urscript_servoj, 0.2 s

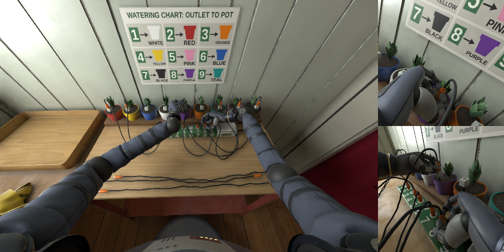R joints 40 18 -23 63 84 -69 -19, 610 -85 53, -30 63 -72, 82 55 14, 1, tips 20 36 105, 19 57 108, 7 45 63, -11 43 56, -22 42 51. L joints 46 19 -62 86 -20 -56 141, 706 27 134, 70 -59 -41, -68 -72 -13, 1, tips 20 -35 107, 19 -58 107, 7 -45 63, -11 -43 56, -22 -42 51. Torso joints 683. Base. Head 0 48. Camera 125 0 593, 67 0 -74, 0 -100 0
servoj([0.6926, 0.3217, -0.4036, 1.0914, 1.4701, -1.2080, -0.3306]) # right
rq_move(254) # right
set_thumb([0.020, 0.036, 0.105]) # right
set_index([0.019, 0.057, 0.108]) # right
set_middle([0.007, 0.045, 0.063]) # right
set_ring([-0.011, 0.043, 0.056]) # right
set_little([-0.022, 0.042, 0.051]) # right
servoj([0.8047, 0.3264, -1.0783, 1.4952, -0.3471, -0.9688, 2.4632]) # left
rq_move(253) # left
set_thumb([0.020, -0.035, 0.107]) # left
set_index([0.019, -0.058, 0.107]) # left
set_middle([0.007, -0.045, 0.063]) # left
set_ring([-0.011, -0.043, 0.056]) # left
set_little([-0.022, -0.042, 0.051]) # left
set_torso([0.683])
set_base([0.000, 0.000, 0.0000])
set_head([-0.0016, 0.8374])

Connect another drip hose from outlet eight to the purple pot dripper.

servoj([0.6808, 0.3085, -0.3881, 1.0503, 1.4886, -1.1943, -0.3977]) # right
rq_move(255) # right
set_thumb([0.020, 0.055, 0.094]) # right
set_index([0.022, 0.038, 0.095]) # right
set_ring([-0.010, 0.043, 0.056]) # right
servoj([0.8021, 0.3208, -1.0822, 1.4742, -0.3468, -0.9598, 2.4667]) # left
rq_move(255) # left
set_thumb([0.020, -0.055, 0.094]) # left
set_index([0.022, -0.039, 0.095]) # left
set_middle([0.007, -0.044, 0.063]) # left
set_ring([-0.010, -0.042, 0.056]) # left
set_little([-0.021, -0.041, 0.052]) # left
set_torso([0.682])
set_base([0.000, 0.000, -0.0003])
